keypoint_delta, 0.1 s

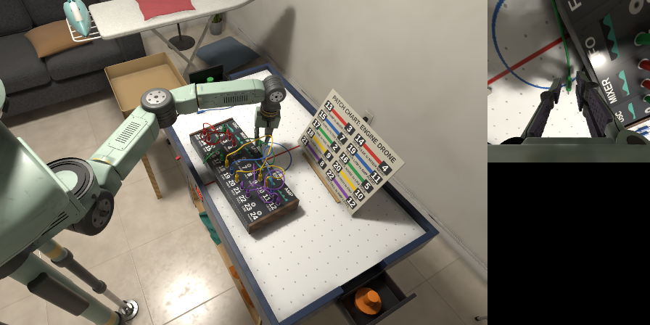R 73 860 799, -11 99 3, -99 -11 0, 26. Base. Camera 1660, 0 78 63, 100 0 0

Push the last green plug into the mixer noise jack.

R499516505499501493499501492 B500500500
